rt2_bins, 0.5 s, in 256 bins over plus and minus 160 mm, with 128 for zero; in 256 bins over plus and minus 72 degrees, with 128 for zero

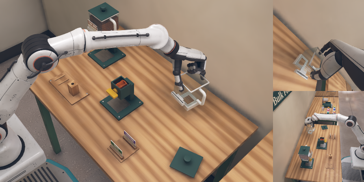R 802 -309 179, -4 -43 -90, 99 -11 1, 63, tips 22 11 177, 21 126 178, 9 64 89, -14 60 79, -31 59 72. Base. Camera 14 -847 1169, 44 49 -75, 76 -65 1

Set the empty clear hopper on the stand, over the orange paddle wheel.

0 72 190 183 128 129 133 166 128 128 128 128 128 128 128 128 128 127 129 128 128 128 128 128 128 128
